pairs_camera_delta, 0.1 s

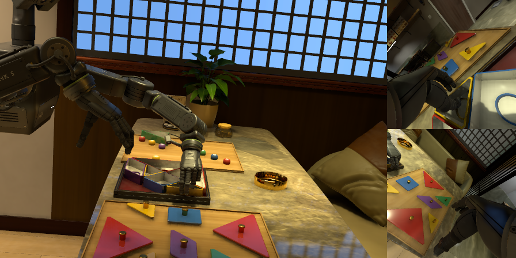R -184 34 970, -10 97 23, 99 9 4, 81, tips 13 -10 103, 18 89 104, 3 90 105, -11 90 102, -24 88 86. L -27 179 1395, -8 99 13, 0 -13 99, 25, tips 12 -20 105, 20 -58 105, 5 -58 105, -8 -35 53, -18 -34 48. Base. Camera 539, 10 -97 -23

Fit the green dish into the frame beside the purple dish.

R: position x=+0 y=+0 z=+0 | L: position x=+0 y=-2 z=-1 grip=+1 thumb thumb_x=+0 thumb_y=+0 thumb_z=+0 index index_x=+0 index_y=+0 index_z=+0 middle middle_x=+0 middle_y=+0 middle_z=+0 ring ring_x=+0 ring_y=+0 ring_z=+1 little little_x=+0 little_y=+0 little_z=+1 | base forward=+0 left=+0 turn_left=+0.0
